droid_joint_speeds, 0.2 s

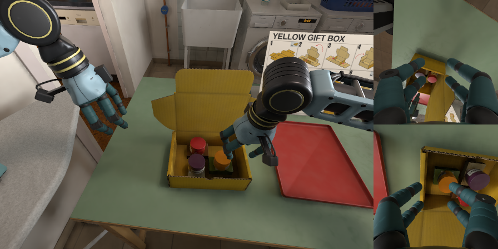R joints 96 51 -85 126 91 -89 -22, 399 -125 118, 15 7 -99, -14 99 5, 43, tips 19 -30 131, 19 30 131, -19 30 131, -19 -30 131. L joints 117 61 -97 114 118 -88 -106, 413 185 200, 1 -26 -97, 94 33 -8, 35, tips 19 26 131, 19 -25 131, -19 -25 131, -19 25 131. Torso joints 593. Base. Head 2 47. Camera 133 5 493, 68 2 -73, 4 -100 0

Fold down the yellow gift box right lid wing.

[-0.05, 0.91, 0.22, -0.04, 0.64, 0.15, -2.03, 0.61, 0.000, 0.000, 0.000, 0.000, 0.000, 0.000, 0.000, 0.000, 0.000, 0.000, 0.000, 0.000, -0.01, 0.01, 0.00, -0.01, 0.00, 0.00, -0.01, 0.69, 0.000, 0.000, 0.000, 0.000, 0.000, 0.000, 0.000, 0.000, 0.000, 0.000, 0.000, 0.000, 0.000, 0.000, 0.000, 0.00, 0.00, 0.00]
